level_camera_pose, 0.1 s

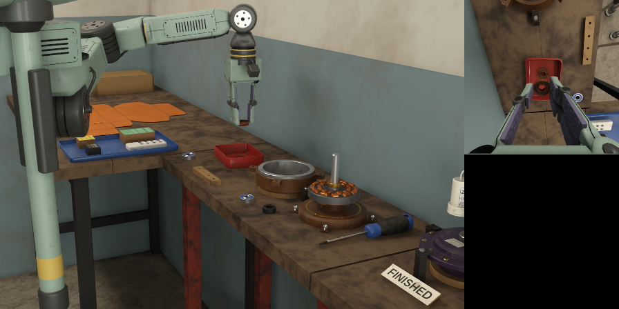R 28 356 1554, 0 100 0, -94 0 -33, 30. Base. Camera 1282, 0 28 96, 100 0 0
R507589638500600500406500467030 B500500500

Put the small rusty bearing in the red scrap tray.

R503590646500600500405500468000
